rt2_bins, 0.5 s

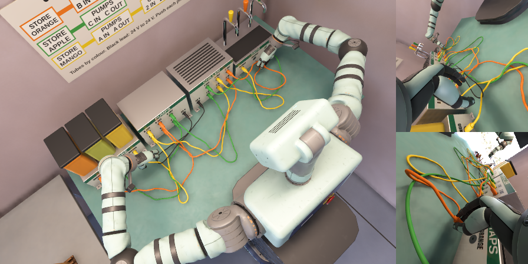R 510 -394 50, 11 1 -99, 2 100 1, 9, tips 12 29 104, 18 50 105, 4 51 105. L 452 296 147, 12 -1 -99, 2 100 -1, 39, tips 12 -13 104, 18 -65 105, 4 -65 105. Base. Camera 49 262 1104, 36 -18 -92, -64 -76 -10

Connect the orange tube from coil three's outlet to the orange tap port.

0 133 126 128 127 116 126 255 128 128 128 128 128 128 128 128 128 128 128 128 128 128 128 131 128 128 128 128 128 128 128 128 128 128 128 128
